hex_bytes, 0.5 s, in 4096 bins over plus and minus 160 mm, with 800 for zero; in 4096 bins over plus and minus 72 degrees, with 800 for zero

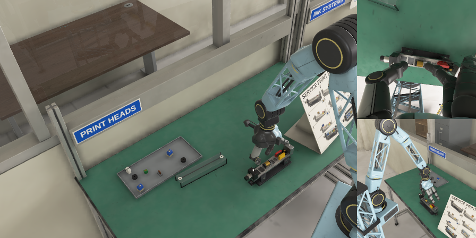R 254 1167 998, -1 100 4, 72 -2 69, 42, tips 0 -34 175, 30 118 163, 0 31 178, -30 120 162. Base. Camera 1279, -6 68 73, 100 8 0

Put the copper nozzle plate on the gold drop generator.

D4C35E6CB7B9920536D608008458008008008008007B17F9800800800800800800
